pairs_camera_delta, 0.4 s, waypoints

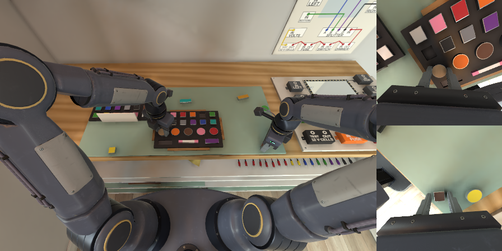R 308 76 649, 0 55 83, 56 -69 46, 38. L -109 23 678, 0 55 84, 86 43 -28, 34. Base. Head -1 56. Camera 610, 0 -55 -83

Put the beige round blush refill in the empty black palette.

R: position x=+0 y=+0 z=+1 grip=-21 | L: position x=+0 y=+0 z=+0 rotation rx=-0.1 ry=+0.0 rz=+0.0 grip=+15 | base forward=+0 left=+0 turn_left=+0.0
